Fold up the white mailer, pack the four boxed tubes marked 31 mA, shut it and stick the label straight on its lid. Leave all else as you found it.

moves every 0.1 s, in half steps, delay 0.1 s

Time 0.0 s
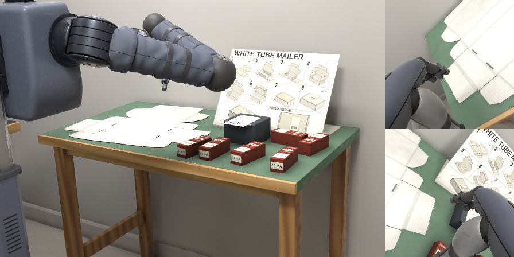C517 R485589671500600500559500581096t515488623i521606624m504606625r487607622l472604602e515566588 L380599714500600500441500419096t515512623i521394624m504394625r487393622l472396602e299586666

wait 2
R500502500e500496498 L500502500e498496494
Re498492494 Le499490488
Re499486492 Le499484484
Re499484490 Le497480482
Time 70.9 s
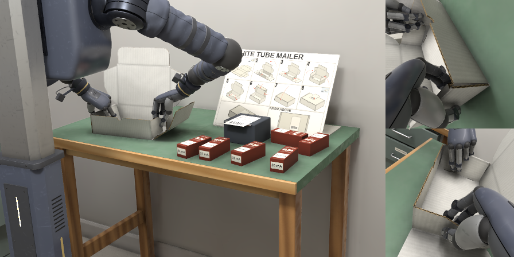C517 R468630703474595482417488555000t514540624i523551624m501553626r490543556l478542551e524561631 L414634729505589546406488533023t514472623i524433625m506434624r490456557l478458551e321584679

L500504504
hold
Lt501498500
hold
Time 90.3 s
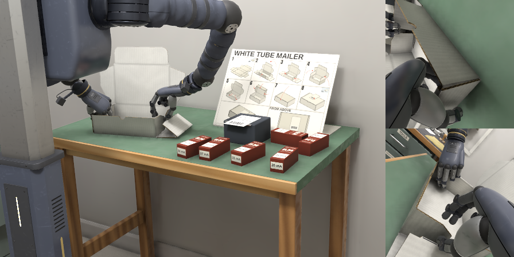C517 R468623710467593514414464536026t515524624i524565625m507564625r490541566l479539560e525534644 L412634729499584553408478533031t515476624i524430626m507431625r490460566l479461560e319579685

R530446496497556512500t500500501i500499500m500499500r500499500l501500500 L500436496i503487498
R549454489499562514500t500499500m500500501 L504422494i496516501
R561472486499564512500t501512497i499493499m499494499r500500499l500500499 L524434494490494497500i494524500r500500501
R569488486497564512500t500501500i500501500m499500500r500500501l500500501 L550454497478486495500i495522500
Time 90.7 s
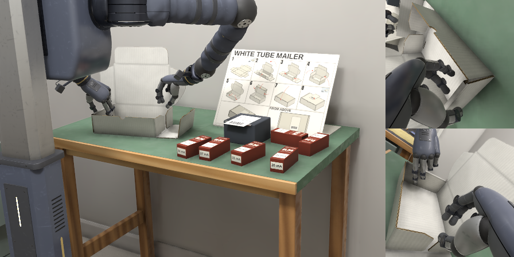C517 R476611710468591526440459569020t515528624i524563625m506563625r490540566l479539559e538533622 L413620728498585552408478533039t515476624i528414627m507431625r490460566l479461560e319576690

R573498487497562514500t501509498i499496499m500496498r500500499l500500499 L566484500470480494500i498511499
R575504485497560512500t499495502i501503501m501503501r500500501l500500501 L570512502466478494500
R565514484497556510500 L556534502468478494500
R551526489499552510500e471594422 L536546502472480494500
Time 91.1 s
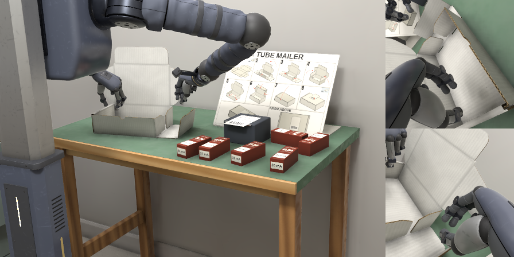C517 R492611707474589537480458588012t515534623i523561625m506561624r490540565l479539559e539549599 L427619728496595532403488523031t515476624i524430626m507431625r490460566l479461560e334582693

R539536492499550508500 L522554505474482494500
R520548499499554510500 L516560507472482492500
R508562503499560512500 L512564507470480492500
R500568502499556510500 L504560504476482494500
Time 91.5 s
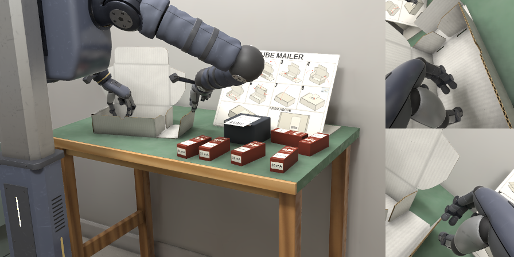C517 R499619706483588544519459589017t515531624i524563625m507563625r490540566l478539560e527571589 L432631728497599511401496510030t515476624i524430626m507431625r490460566l479461560e340586691

R492562503499546508500 L498552502484488495500
R484554505500528504500 L494540500
R479548509e459536509 L488542497
R485532511500502500500 L488546495i499499500m499500500
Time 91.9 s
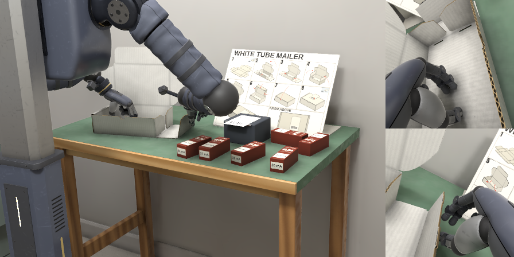C517 R499630706492588547544461581017t515531624i524563625m507563625r490540566l478539560e516583588 L432637728501600501400501503030t515475624i524431625m507431625r490460566l479461560e342587689

Lt500502501i499500500
Lt500498500i499502500m500502499r500499499l500500499
Lt501492499i500505499m500505498r500500497l500500498
Lt502487498i499507499m500507498l501500497
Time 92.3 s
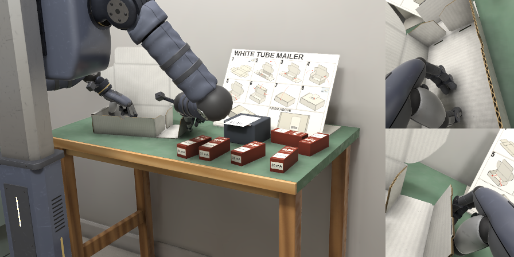C517 R497634706492588547545461580017t515531624i524563625m507563625r490540566l478539560e513585589 L432637728501600501400501503030t514475624i523431625m506431625r490460566l479461560e342587689

Lr500500497
R501502508 Lr500500497l501499497
R503502508 Lt501490498i500506499m500499500r500500497
Lt501494499i500505499m500497501r500500497l500500498
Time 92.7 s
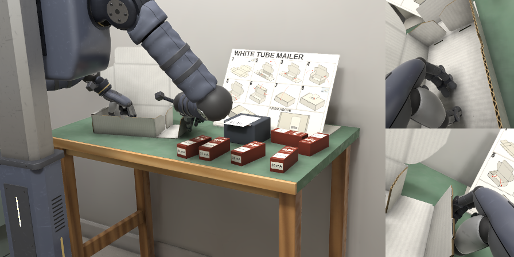C517 R497634706492588547545461580017t515531624i524563625m507563625r490540566l478539560e513585589 L432637728501600501400501502025t514474623i523430625m506438623r490460562l479461556e341587689

Lt501496500i500504500m500496502r500500497l500500498
Lt501497500i500503500m500497501r500499498l500499498
Ll500499499
R498508506498508500500 Lt501498500m500499500r499498500
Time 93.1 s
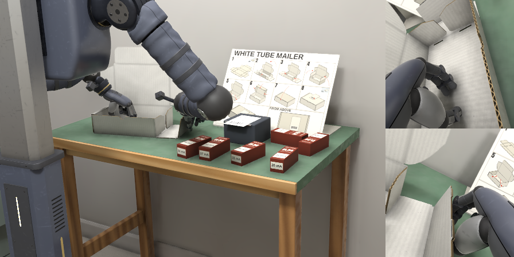C517 R497634706492588547545461580017t515531624i524563625m507563625r490540566l478539560e513585589 L432637728501600501400501502028t515475623i524431625m506434625r490460559l479460553e341587689

R492514507498522500500 Lt501497500l500500501
R483518509500530500500 Lt501494500i499504500m500501500
R481514511500530500500 Lt501491499i499505499m500502499r500499499l500499499
R485508511500522500500t500499500 Lt501489499i499506499m500503499r500499498
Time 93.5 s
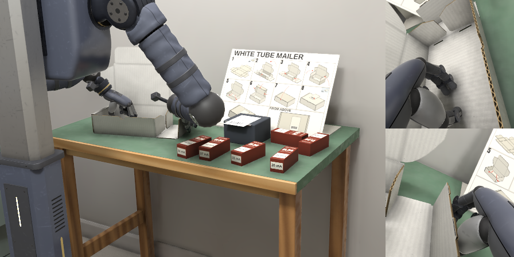C517 R495635707498588548555461574017t515531624i524563625m507563625r490540566l478539560e506591590 L432637728501600501400501502028t515475623i524431625m506434625r490458559l478460554e341587689

R491504509 Lt501491499l500499498
R496498508 Lt501492499i500506499m500501500r500499498
R496490508500502500500t503499500 Lt501494499i500505499m500499500
R494482508502500496500t503498501 Lt501495500i500504500m500498501
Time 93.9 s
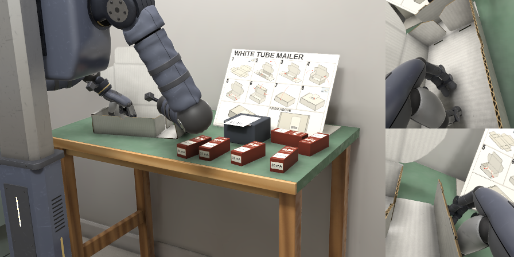C517 R493635707503588548562461568017t513531624i524563625m507563625r490540566l478539560e500594591 L432637728501600501400501502026t515474623i524430625m506436624r490457557l478458552e341587689

R490476507506496492500t504498501e504498498 Lt501495500
R483472509509490489500 Lt501494500
R477470513511482483500t505498501
R469472514511470479500t506498501 Lt501495500
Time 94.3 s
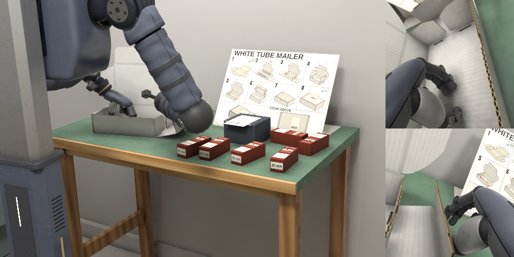C517 R491629708508585553556453568017t512531624i524563625m507563625r490540566l478539560e501593590 L432637728501600501400501502027t515475623i524431625m506435625r490457556l478458551e341587689

R463474516513456477500t507498500 Lt501496500i500503500m500499500r500501501l501500501
R467480516511458481500t509497501 L490544495498502504500t501498500i500502500m500498500r500501502l501501502
R479494513507476490500t510497501 Lr500501503
Rt511496501 Ll500501502
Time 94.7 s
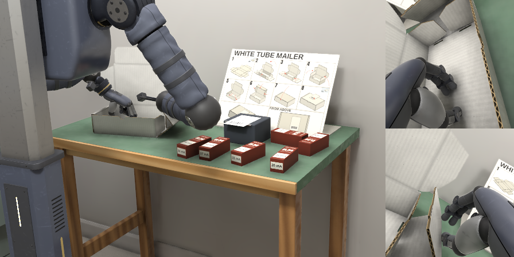C517 R486623709507579561531440574016t511532623i524563625m507563625r490540566l478539560e506590588 L432637728501600501400501502028t515475624i524431625m506434625r490458558l478459552e342587689

Lt501495500i500503500m500501500
Rt512496501 Lt501491499i499505500m500503499r500500499l501500500
Lt501490498r500499498l500499498
Rt512495502 Lr500499497
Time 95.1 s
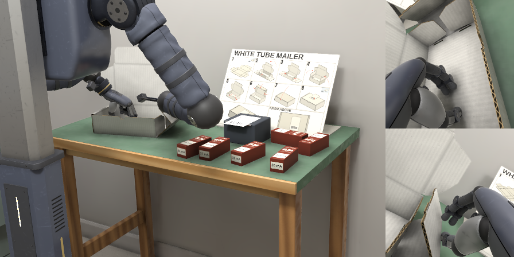C517 R486622710506578562528439574016t512532623i524563625m507563625r490540566l478539560e507590588 L432637728501600501400501502028t514475623i524431625m506434624r490458559l478460554e342587689

Lt502492499i500504499l500499498
Rt512494502 Lt501497500i500502500m500499501
R483506511502490496500t512494502 Lt501501501i501501500m500498501l501500500
R469496512507474488500t512493502e516490503 Li501501500r500501501l501501501
